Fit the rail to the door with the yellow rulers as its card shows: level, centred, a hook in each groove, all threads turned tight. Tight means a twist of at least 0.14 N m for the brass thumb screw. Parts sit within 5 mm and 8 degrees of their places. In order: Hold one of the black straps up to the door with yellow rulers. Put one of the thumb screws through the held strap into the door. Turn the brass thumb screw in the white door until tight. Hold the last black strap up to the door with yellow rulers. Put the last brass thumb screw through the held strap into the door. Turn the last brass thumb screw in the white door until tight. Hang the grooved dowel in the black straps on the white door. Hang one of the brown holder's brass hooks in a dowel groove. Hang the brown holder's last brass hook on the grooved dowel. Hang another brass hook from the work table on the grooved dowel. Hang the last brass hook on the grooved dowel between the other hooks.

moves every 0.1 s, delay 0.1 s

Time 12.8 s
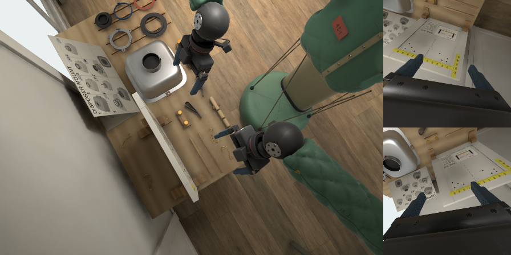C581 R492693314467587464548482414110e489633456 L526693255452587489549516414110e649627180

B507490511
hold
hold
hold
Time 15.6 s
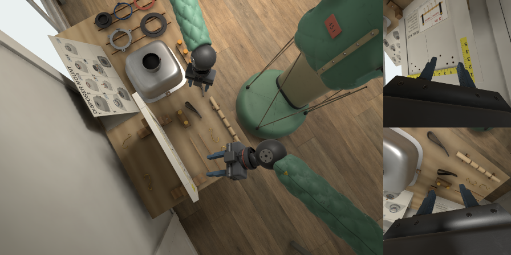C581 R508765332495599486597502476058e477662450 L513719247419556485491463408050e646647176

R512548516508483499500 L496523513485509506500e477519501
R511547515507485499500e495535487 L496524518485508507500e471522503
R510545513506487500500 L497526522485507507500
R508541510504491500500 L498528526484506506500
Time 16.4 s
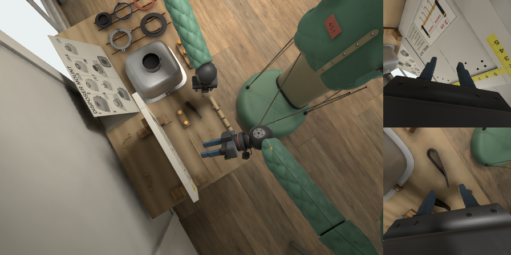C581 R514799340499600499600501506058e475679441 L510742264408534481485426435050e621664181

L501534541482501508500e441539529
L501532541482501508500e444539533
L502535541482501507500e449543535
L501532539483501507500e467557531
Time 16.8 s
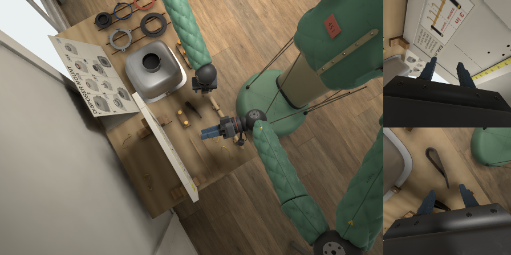C581 R514801340499600499600501506058e475681441 L509758283404516476495408460050e592685197

L501530536485501507500e489571522
L502523527488501505500e503564514
L502512516492501503500e508542507
L502505507
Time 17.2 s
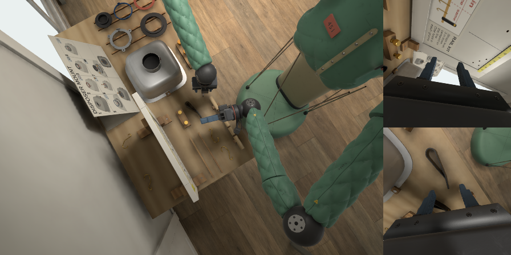C581 R513801340499600499600501506058e474681441 L509769296403504475502402478050e589706203

L502501502499500501500
hold
hold
hold
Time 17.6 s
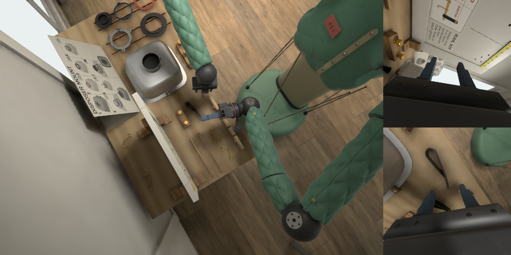C581 R514801340499600499600501506058e475681441 L509771298403502475503402482050e590711204

hold
L502499499
R502498499 L502499498
hold
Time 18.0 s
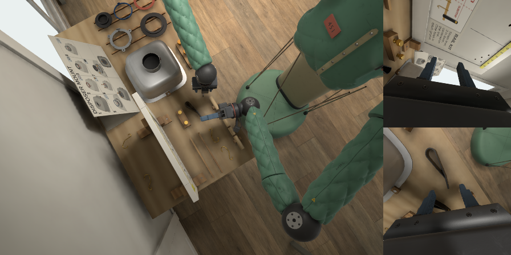C581 R514800340499600499600501506058e474681441 L510771298403502475503402482050e590711204

R501499499 L501498499
hold
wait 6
R502502500501500500466
R502506500
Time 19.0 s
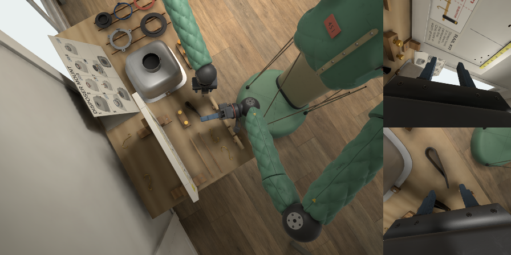C581 R514801340499600499600501506058e474681440 L509771297403502475503402482050e590711204

R502512500e501517499
R501516501e503525505
R501517501e503524502
R501515500e501515495
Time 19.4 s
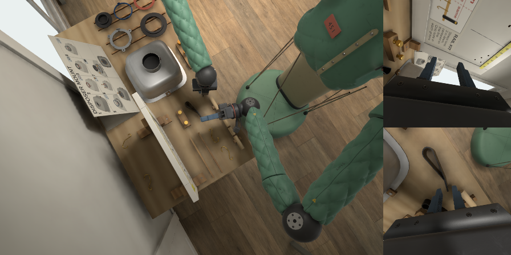C581 R514807340499600500600501506024e475689441 L509771297403502475503402482050e590711204

R501511499
R501509499
R501508500
R501507500
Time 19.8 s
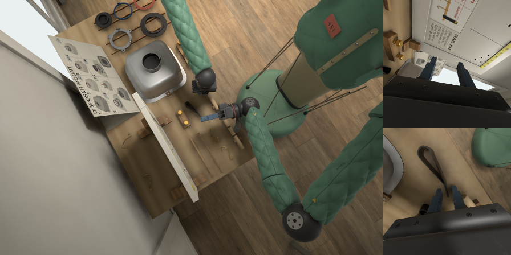C581 R514812340499600500600501506024e476692440 L509771297403502475503402482050e590711204

R501505500
hold
R501500500
R501499500501500500476
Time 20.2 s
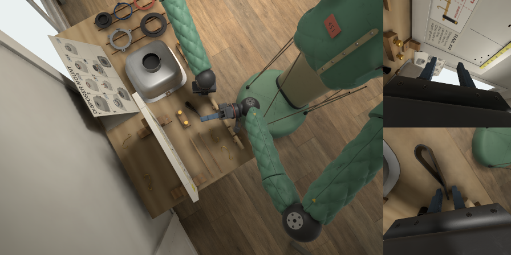C581 R514814340499600500600501506024e476693440 L509771297403502475503402482050e590711204

hold
hold
hold
hold
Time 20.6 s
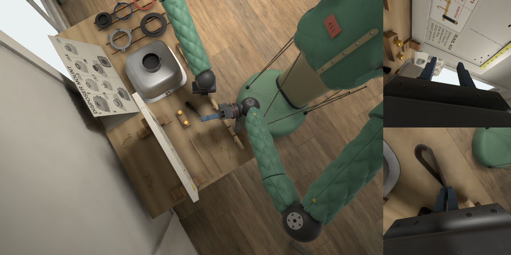C581 R514814340499600501600501506004e476693439 L509771297403502475503402482050e590711204

hold
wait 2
R502496500
R502493500
R501487500
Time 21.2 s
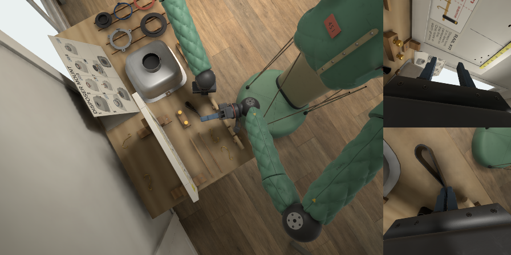C581 R514813340499600501600501506004e476692440 L509771297403502475503402482050e590711204

R501482500
R501478500
R501479499 L503499500
R499482497500502500500e498491498 L507500501499500500500e505507499
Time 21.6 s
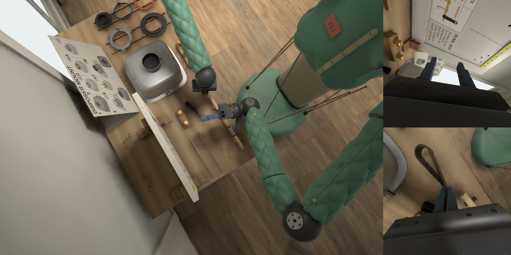C581 R514806340499600500600501506004e476688442 L510771297403502475503402482050e590711204

R496484494500505501500e498492496 L512502503498501501500e510515499
R491482489500511501500e498493494 L521505506495501502500e520528497
R487479485501515501500 L527507508494501502500e528536496
R484477482501518501500 L525507507494501502500e525532498
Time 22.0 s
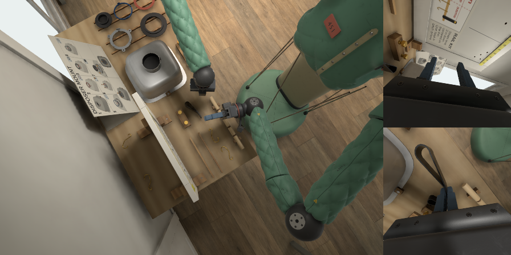C581 R509798336498600501600502492004e475685441 L517773300403499476504401487050e598722202

R483476482501518502500 L517503504e517520499
R481476482500519502500 L509501503498500501500e508510500
R482477482500519502500
R482476481500519502500
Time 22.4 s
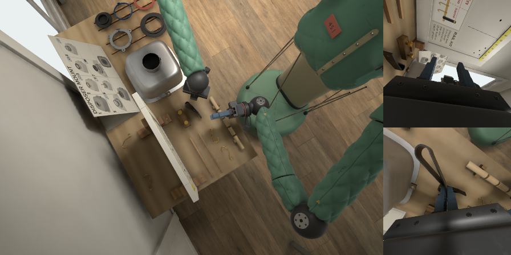C581 R502789328496600502594504465004e474681437 L521775301403497476506401491050e603727202

R483477482501519501500
R485478483501519501500
R486479483500519502500e497493486
R489482485500519502500
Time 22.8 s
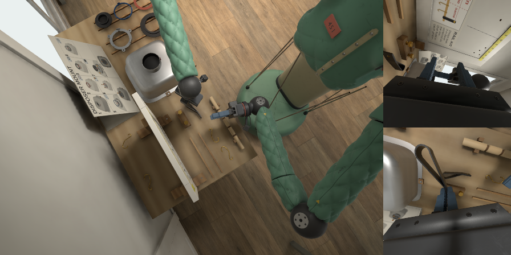C581 R495781322496600504582506443004e473679434 L521775301403497476506401491050e603727202

R490484486500519502500
R492487488500519502500
R494489489500519501500
R496491490500519501500
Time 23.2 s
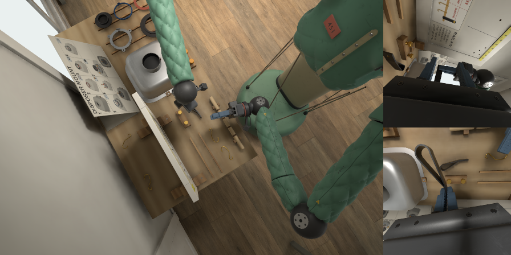C581 R491775316495600505563508423004e472677430 L521775301403497476506401491050e603727202

R498493492500519502500e499502486
R501496493500519502500e498501488
R502497494499519502500e499503489
R503500495499519501500e499506492
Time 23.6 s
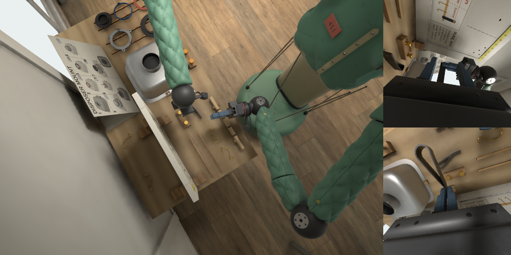C581 R490773313494600507538508408004e472676426 L521775301403497476506401491050e603727202

R502496495499519501500e500504491
R504500495500519501500
R504498495500519502500
R504501495500519502500
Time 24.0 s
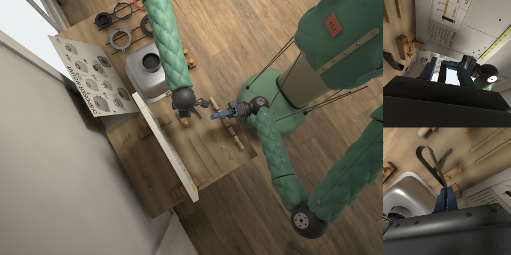C581 R491773310495600508507508401004e472679424 L521775301403497476506401491050e603727203

R503498494499518502500 L501498500
R504499495499519502500e499504491
R504499495499519502500
R503498495500519501500
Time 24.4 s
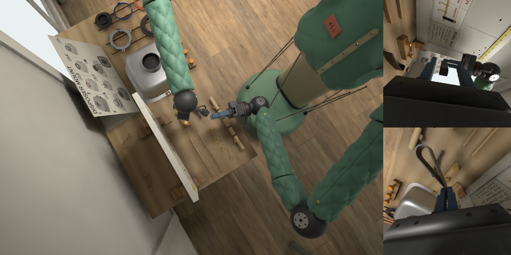C581 R491774308494599508483507402004e472680422 L521775301403497476506401491050e603727203

R503498495500519501500
R503499496499518501500
R503499496499517502500
R503499497500512501500
